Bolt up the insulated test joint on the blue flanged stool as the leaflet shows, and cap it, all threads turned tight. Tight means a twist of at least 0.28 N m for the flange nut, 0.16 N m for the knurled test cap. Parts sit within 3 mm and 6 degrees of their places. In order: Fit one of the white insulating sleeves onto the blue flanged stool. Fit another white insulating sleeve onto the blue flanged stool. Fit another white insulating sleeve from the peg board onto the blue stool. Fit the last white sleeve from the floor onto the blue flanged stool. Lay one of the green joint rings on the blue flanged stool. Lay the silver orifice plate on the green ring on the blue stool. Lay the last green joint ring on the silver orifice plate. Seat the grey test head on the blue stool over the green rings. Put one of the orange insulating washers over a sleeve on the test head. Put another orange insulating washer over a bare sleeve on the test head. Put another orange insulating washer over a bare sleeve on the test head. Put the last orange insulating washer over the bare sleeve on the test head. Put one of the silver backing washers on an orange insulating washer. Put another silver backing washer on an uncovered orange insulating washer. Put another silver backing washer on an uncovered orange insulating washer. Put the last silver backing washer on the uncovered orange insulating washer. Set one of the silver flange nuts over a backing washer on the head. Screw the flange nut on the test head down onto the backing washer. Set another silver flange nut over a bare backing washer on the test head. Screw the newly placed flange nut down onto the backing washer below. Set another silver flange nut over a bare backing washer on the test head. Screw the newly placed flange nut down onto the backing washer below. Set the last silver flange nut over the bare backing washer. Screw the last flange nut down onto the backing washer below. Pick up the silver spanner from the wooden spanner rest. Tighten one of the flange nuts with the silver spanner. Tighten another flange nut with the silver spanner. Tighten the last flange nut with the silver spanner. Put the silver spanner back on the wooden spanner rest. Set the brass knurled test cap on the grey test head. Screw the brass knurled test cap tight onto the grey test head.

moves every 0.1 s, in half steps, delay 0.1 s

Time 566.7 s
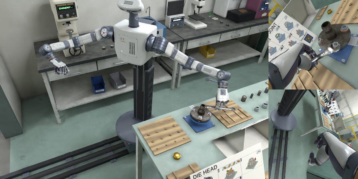C537 R357728595495597475598500481022t516521607i517572608m507544574r490540566l478539560e374697675 L641750522500600500516500599014t515467624i525438625m506438625r490457556l478458551e606715613

L498498481500522500500
hold
hold
hold
hold
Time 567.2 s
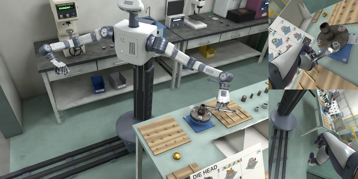C537 R357728595495597475598500481022t516521607i517572608m507544574r490540566l478539560e374697675 L640750519500600500527500596014t515467624i525437625m506438625r490457556l478458551e608714610

L496500489500512500500
L494500480500522500500
L493498481500520500500
L497498492
hold
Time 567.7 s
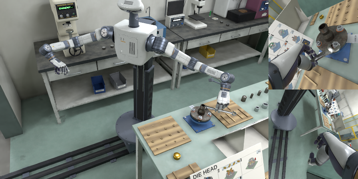C537 R357728595495597475598500481022t516521607i517572608m507544574r490540566l478539560e374697675 L640750516500600500537500593014t515467624i525438625m506438625r490457556l478458551e609713606

hold
L496498489500514500500i498510497m500510496
L492500480500524500500
L493500481500520500500
hold
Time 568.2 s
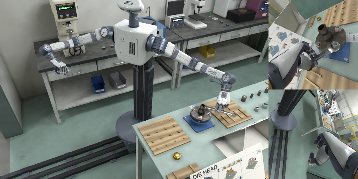C537 R357728595495597475598500480022t516521607i517572608m507544574r490540566l478539560e374697675 L639750514500600500547500588014t515467624i524437625m506438625r490457556l478458551e611712602

L500498500
hold
hold
L494498490500514500500
L491498482501524498500
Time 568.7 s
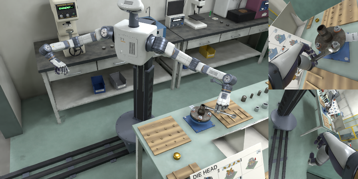C537 R357728595495597475598500481022t516521607i517572608m507544574r490540566l478539560e374697675 L639750514500600500548500588014t515467624i524437625m506438625r490457556l478458551e611712602

L491498482500520500500
L496500494500508500500
L498498499500502500500
hold
hold
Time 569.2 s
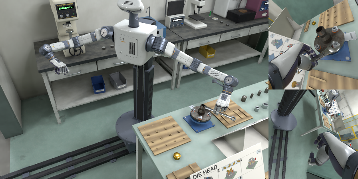C537 R357728595495597475598500481022t516521607i517572608m507544574r490540566l478539560e374697675 L637750511500600500558500582014t515467624i524437625m506438625r490457556l478458551e613710598

L497500496500506500500
L496500494500510500500
L496500494
L497498496500504500500
L498498499
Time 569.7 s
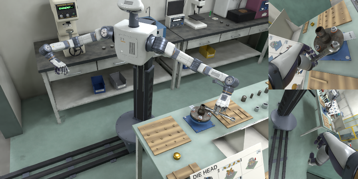C537 R357728595495597475598500481022t516521607i517572608m507544574r490540566l478539560e374697675 L637751510500600500561500579014t515467624i524437625m506438625r490457556l478458551e613710596

hold
hold
L499498497500502500500
L497498496500506500500
L500498496500504500500
L506500496
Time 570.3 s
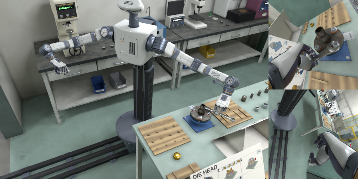C537 R357728595495597475598500481022t516521607i517572608m507544574r490540566l478539560e374697675 L636750510500600500563500578014t515467624i524437625m506438625r490457556l478458551e614710596

L510500498500496500500
L512498499
hold
L504498500
hold
